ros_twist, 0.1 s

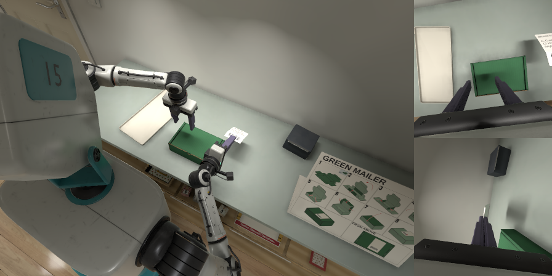R 548 -141 955, 96 -3 -28, -28 0 -96, 0. L 519 76 952, 10 1 -99, 3 -100 0, 70. Base. Camera 9 -316 1776, 49 27 -83, 50 -87 2

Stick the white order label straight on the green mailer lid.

right_twist: {linear: {x: -0.104, y: 0.206, z: -0.009}, angular: {x: 0.00, y: 0.00, z: 0.07}}
right_gripper: {position: 0.000}
left_twist: {linear: {x: 0.000, y: 0.000, z: 0.000}, angular: {x: 0.00, y: 0.00, z: 0.00}}
left_gripper: {position: 0.070}
cmd_vel: {linear: {x: 0.000, y: 0.000}, angular: {z: 0.00}}
